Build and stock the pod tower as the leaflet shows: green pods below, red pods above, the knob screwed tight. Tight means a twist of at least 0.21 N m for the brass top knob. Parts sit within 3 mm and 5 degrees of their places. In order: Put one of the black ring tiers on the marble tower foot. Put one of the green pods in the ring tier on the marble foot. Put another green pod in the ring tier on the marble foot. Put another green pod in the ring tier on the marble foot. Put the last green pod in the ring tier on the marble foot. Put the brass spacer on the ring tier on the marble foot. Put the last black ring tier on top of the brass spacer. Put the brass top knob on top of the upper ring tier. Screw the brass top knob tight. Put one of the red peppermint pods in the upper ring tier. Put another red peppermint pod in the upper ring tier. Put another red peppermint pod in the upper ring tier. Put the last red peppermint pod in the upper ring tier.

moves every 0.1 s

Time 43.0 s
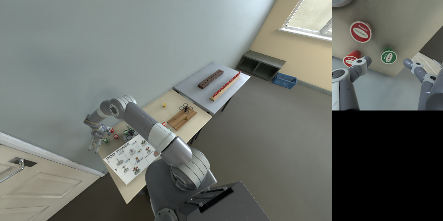C552 R363729350485599500466494406076t500449676i530624657m500548678r470625657e450600331

R493506498501500505500
R498502500
hold
hold
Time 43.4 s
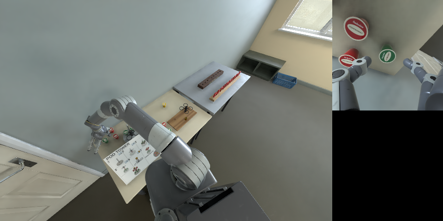C552 R362730349482598500466494406076t500449676i530624657m500548678r470625657e450601331

R500508500t500509500m500492500
R500517500t500512500m500488500
R500519500t500512500m500488500
R500515500t500512500m500488500
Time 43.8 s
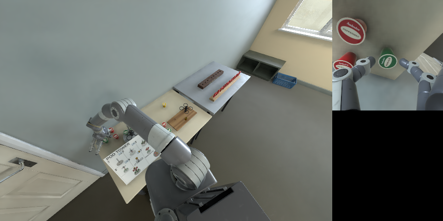C552 R362737349482598500466494406054t500460676i530624657m500537678r470625657e449605331

R501508500501500501500t500512500m500488500
Rt500504500m500498500
Rt500503500i500498501m500494499r500498502
Rt500507499i500494505m500489497r500494505
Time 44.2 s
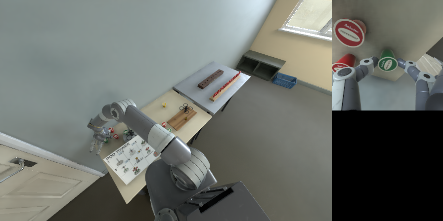C552 R362738349481598501466494406039t500467676i530623658m500529678r470624658e448606331

Rt500510497i500493506m500483495r500493506
Ri500492506m500486496r500492506
R500498500500501500500t500510497i500492506m500486496r500492506
R502490500500504500500t500509498i500492506r500492506
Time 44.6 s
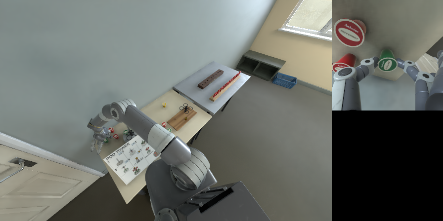C552 R362737349481598501465494406034t500470675i530614666m500527677r470614666e448606331

R506481499500509500500i500492505r500492505
R515475499500516500500i500492505r500492505
R523474500499521500500i500492505r500492505
R529476501499524499500i500492505r500492505
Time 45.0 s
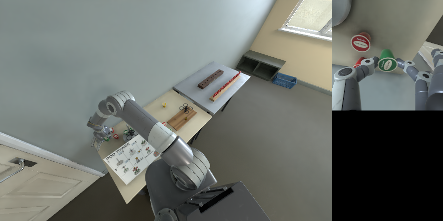C552 R369727349481598505442493419034t500470675i530604672m500527677r470604672e450592329

R533480502500525499500i500492504r500493504
R534482501500525499500
R535483501500525499500
R536485501500525500500i500497501r500498501
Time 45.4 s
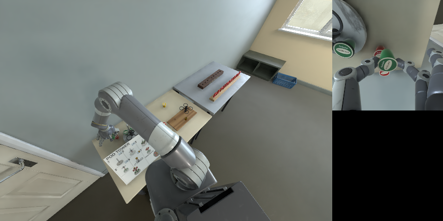C552 R385719350485598512415494447034t500470675i530597675m500527677r470599675e453576321

R536487501499525500500
R536488501499525499500
R537489502500524499500
R537492502500524499500
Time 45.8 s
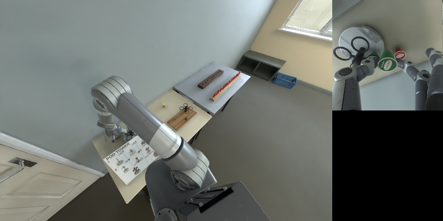C552 R401714351490598516402493483034t500470675i530595676m500527677r470598675e456565314

R537494501500525499500
R536499502500524499500
R532504501499521499500
R522509501499517499500
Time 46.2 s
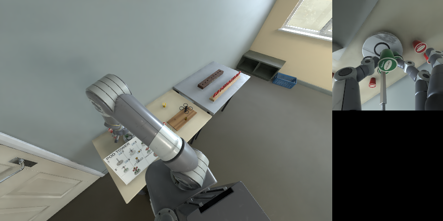C552 R416714352496598518402493518034t500470675i530595676m500527677r470598675e457560309

R512511501500512499500
R505507500500506499500
hold
R500500500
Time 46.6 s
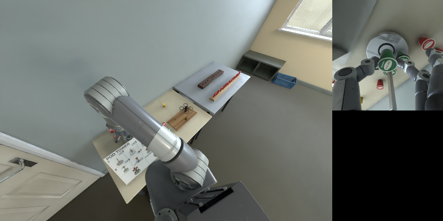C552 R418716352499598518404494526034t500470675i530595676m500527677r470598675e455562308

hold
hold
hold
R500508498
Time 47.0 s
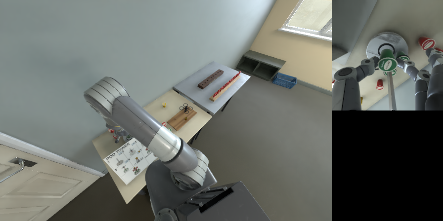C552 R418717352499598518404494526034t500470675i530595676m500527677r470598675e455562308

R500517497
R500520498
R500517500
R501510500
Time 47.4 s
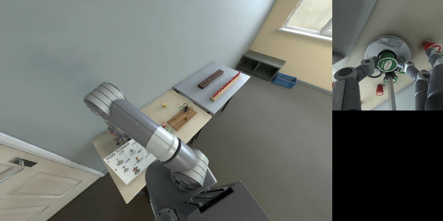C552 R418725351499598518404494526034t500470675i530595676m500527677r470598675e451567309

hold
hold
hold
Rt500504499m500493498
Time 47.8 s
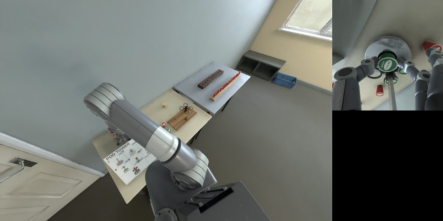C552 R418725351499598518404494526034t500470675i530595676m500527677r470598675e451568309

Rt500499500m500499500
R500500500t500498500m500501500
Rt500497500m500502500
R500501500t500497500m500503500
Rt500492500i500508496m500508500r500508496
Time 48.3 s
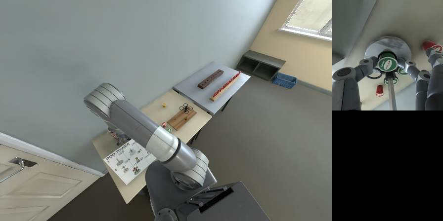C552 R418725351499598518404494526042t500466675i530595676m500531678r470598675e450568309

R500501500i500516491m500508500r500516491
R500502500i500517491r500516490
Rt500498500i500516490r500511492
Ri500513490r500505496
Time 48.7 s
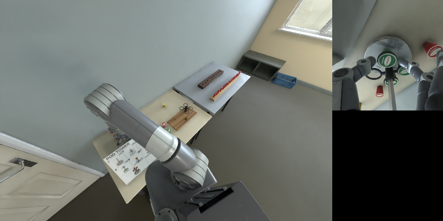C552 R418726351499598518404494526054t500460675i530615665m500538678r470612667e450569309

Ri500511492r500506495
Rr500505496
R501497500t500495500i500504497m500505500r500513489
R501486500t500489500m500511500
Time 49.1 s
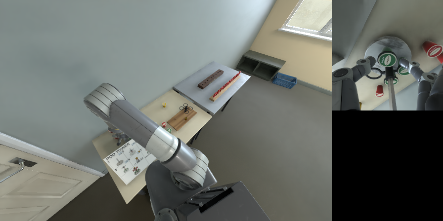C552 R418725351499598518404494526059t500458675i530624657m500540678r470619662e451568309

R500472500i500501499r500510492
R500458500
R501449500r500501499
R502446501499499500500
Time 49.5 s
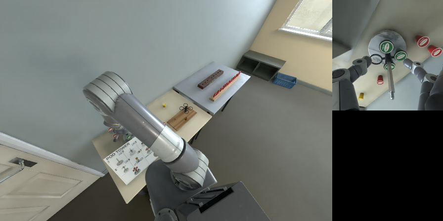C552 R418706351498598518403493525075t500450675i530625657m500548678r470625656e459556306

R505447504497498500500
R515452512495498501500
R526460520494498501500
R536471527493497501500
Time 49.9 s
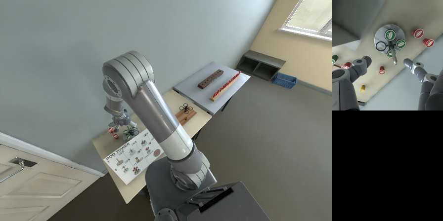C552 R426686357496599512403493522076t500449675i530625657m500549678r470625656e477543308

R542480530493497501500
R545489530493497501500
R548495529493497501500
R550501526493497501500
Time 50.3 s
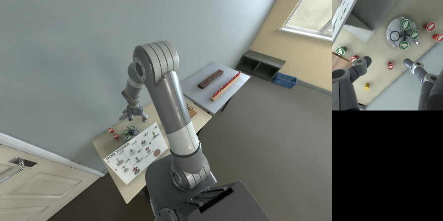C552 R447682370494600502402493518076t500449675i530625657m500549678r470625657e493539318

R551506523493497501500
R551510518493497501500
R551513513494497501500
R552517509494497500500
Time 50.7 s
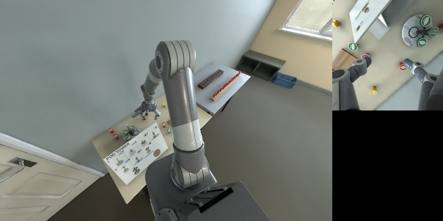C552 R469686377492599492401493513076t500449675i530625657m500549678r470625657e506542327

R551520505494498500500
R550523502494498500500
R549526499495498500500e519513518
R546530497
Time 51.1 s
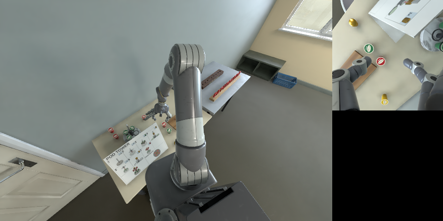C552 R491697377492598483401493510076t500449675i530625657m500549678r470625657e516547336

R542533496
R538538495
R532543495
R522546497
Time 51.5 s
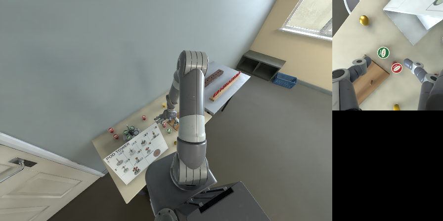C552 R506715375492598483401494510076t500449675i530625657m500549678r470625657e524556345

R512546499
R505538499
R501527499
R500513500
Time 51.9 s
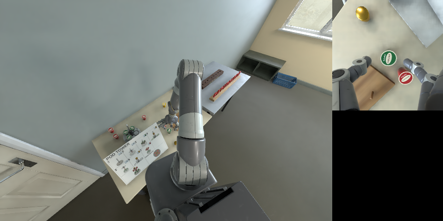C552 R509730375492598483401494510076t500449675i530625657m500549678r470625657e526569354

R500504500
hold
hold
R497507501t500504500m500496500
R495515501t500512500m500488500
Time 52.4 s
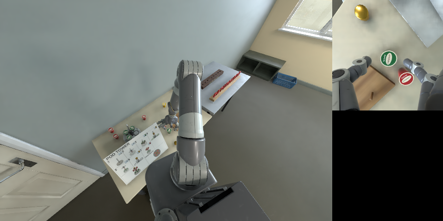C552 R508732375492598483401494510075t500450675i530625657m500548678r470625657e525571355

R497517501m500488500
R499515500t500512500m500488500
R500509499t500512500m500488500
Rt500511500m500489500
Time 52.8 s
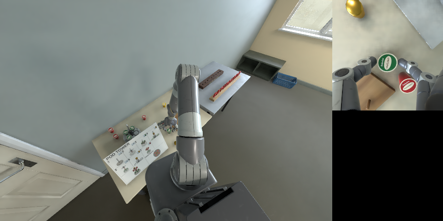C552 R507738375492598483401494510046t500463676i530625657m500533678r470625657e524576358

Rt500502500i500499501m500497500r500499501
Rt500505499i500496504m500493498r500496503
Rt500507498i500493506m500487496r500493506
Rt500509498i500493506m500486496r500493506
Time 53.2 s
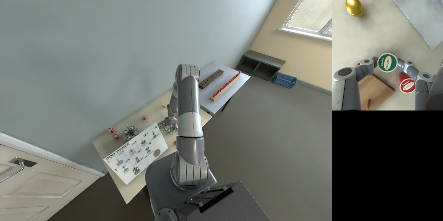C552 R507738375492598483401494510036t500468675i530622660m500527677r470621660e524576358

R500498500t500510498i500492506m500486496r500492506
R500487500i500492506r500492506
R500475500i500492506r500492506
R500465500i500492505r500492505
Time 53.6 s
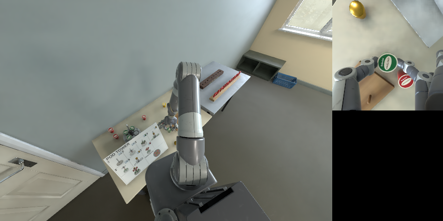C552 R507732375492598484401494510034t500469675i530612667m500527677r470612667e525571355

R499460500i500492505r500492505
R494463502499505500500i500493504r500493504
R487469504499511500500i500493504r500493504
R473476508499515500500
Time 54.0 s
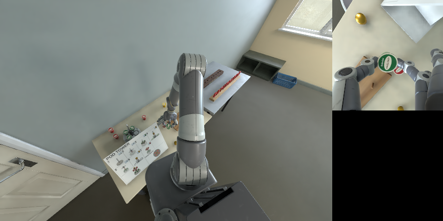C552 R504716376491598484402494518034t500469675i530603673m500527677r470603673e524559347

R462481512500518500500i500495502r500495502
R454485513500519500500
R452488511500520500500i500497501r500497501e469497494
R451492507500520501500i500496501r500496502e468499494
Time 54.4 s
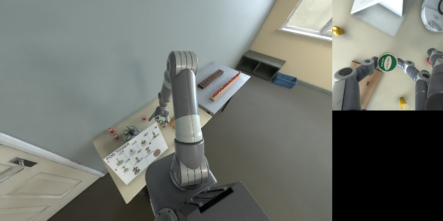C552 R486709381487598488411494546034t500469675i530598675m500527677r470598675e513556344

R450494503500520501500e470500493
R451496498500520500500
R451498493500519500500
R451500488500519501500
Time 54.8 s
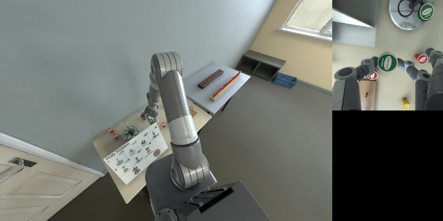C552 R464707381484598492430495571034t500469675i530594676m500527677r470594677e498555340

R453502482501520501500
R455504478501520500500
R456506475500519500500
R460510475500518501500
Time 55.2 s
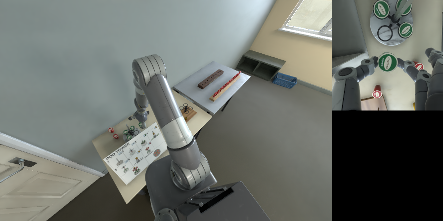C552 R443709372482598497454495589034t500469675i530594676m500527677r470594677e483556333

R466513477501517501500
R476515482501514500500
R486514489500510500500
R494508496
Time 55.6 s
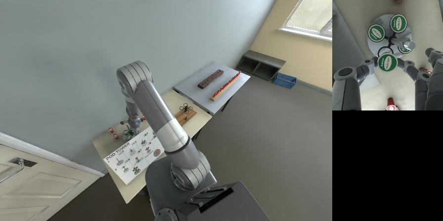C552 R432715364482598501475494597034t500469675i530594676m500527677r470594677e473559328

hold
hold
R500500499
R499502499
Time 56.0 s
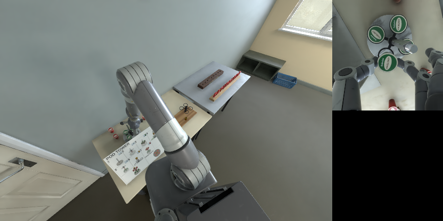C552 R432716364482598501475494597034t500469675i530594676m500527677r470594677e473560329

R500509500
R501516500
R501519499
R500517500
